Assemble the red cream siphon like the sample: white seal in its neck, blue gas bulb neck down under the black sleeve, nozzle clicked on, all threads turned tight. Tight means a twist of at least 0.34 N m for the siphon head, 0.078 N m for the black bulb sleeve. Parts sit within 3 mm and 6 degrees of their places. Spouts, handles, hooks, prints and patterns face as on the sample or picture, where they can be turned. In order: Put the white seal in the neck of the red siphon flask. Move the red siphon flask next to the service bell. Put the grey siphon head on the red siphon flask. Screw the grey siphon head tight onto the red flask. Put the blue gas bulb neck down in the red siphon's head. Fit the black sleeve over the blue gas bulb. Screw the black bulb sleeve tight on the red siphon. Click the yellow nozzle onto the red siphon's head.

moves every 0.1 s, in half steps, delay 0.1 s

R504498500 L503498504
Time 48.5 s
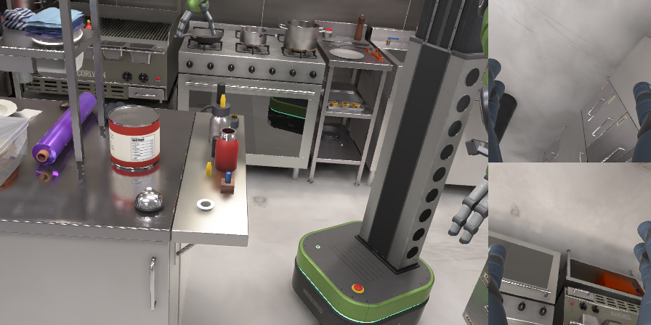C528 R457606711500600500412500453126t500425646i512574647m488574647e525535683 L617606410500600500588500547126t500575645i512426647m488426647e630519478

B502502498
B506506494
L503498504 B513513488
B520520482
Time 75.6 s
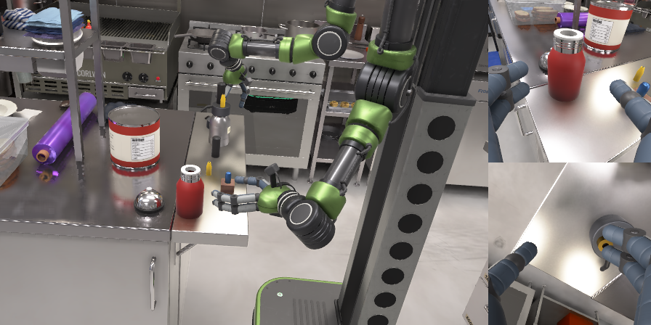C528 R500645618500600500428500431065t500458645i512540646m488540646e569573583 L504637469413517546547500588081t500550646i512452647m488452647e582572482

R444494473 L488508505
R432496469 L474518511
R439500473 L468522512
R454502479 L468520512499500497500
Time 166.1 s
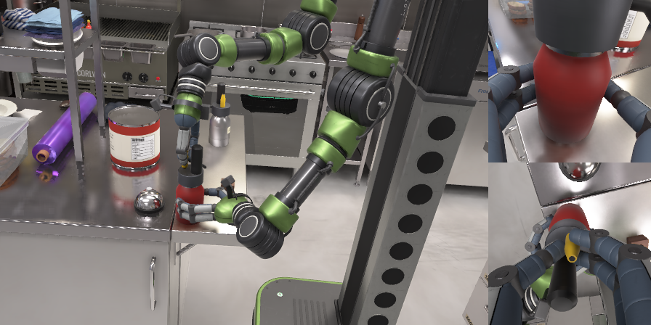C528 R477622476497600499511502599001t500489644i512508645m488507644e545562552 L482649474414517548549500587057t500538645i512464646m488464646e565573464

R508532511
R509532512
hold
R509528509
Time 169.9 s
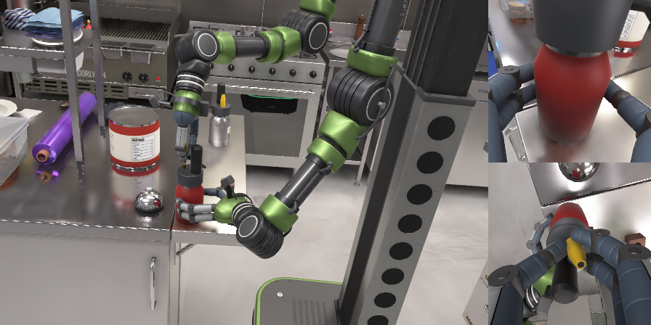C528 R477620476497600500511500599000t500491644i512510646m488505644e545562551 L481649474414517548549500587057t500538645i512464646m488464646e565573464

R502492501
hold
hold
hold
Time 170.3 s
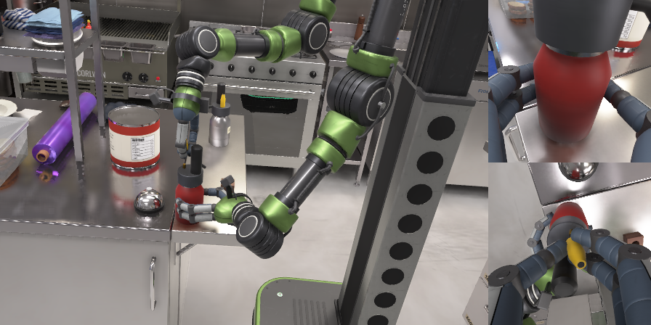C528 R477618476497600500511500599000t500491644i512510646m488505644e545562551 L481649474414517548549500587057t500538645i512464646m488464646e565573464

R502500501504500505500
R502502501509500509500
R500504500515500515500
R499506497520500518500
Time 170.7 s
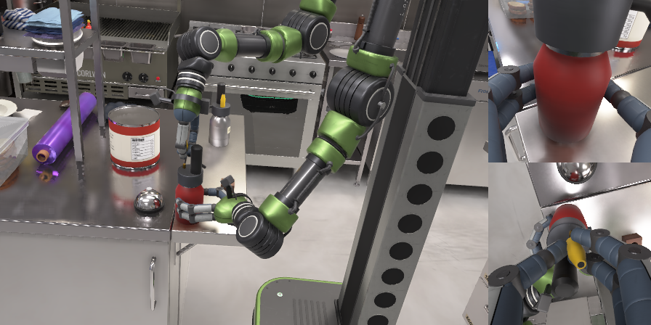C528 R476619476495600503511498599000t500491644i512510646m488505644e545562550 L481649474414517548549500587057t500538645i512464646m488464646e565573464

R497508496522500519500t500508497i500488494m500496499
R497506496520500518500
R500508500515500515500
R502510501509500509500
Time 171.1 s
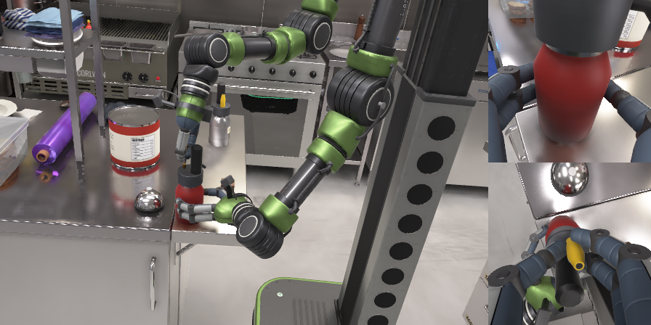C528 R475620475485598514511487599000t500490644i512509646m488504644e546561547 L481649474414517548549500587057t500538645i512464646m488464646e565573464

R503514504
R501514503
R501510503
hold
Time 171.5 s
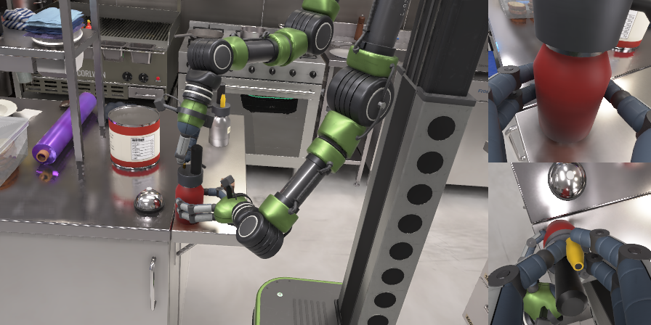C528 R475622475482597517512485598000t500490644i512509646m488504644e546561547 L481649474414517548549500587057t500538645i512464646m488464646e565573464

hold
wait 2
R501500503497500501500
R500500504494500499500
hold
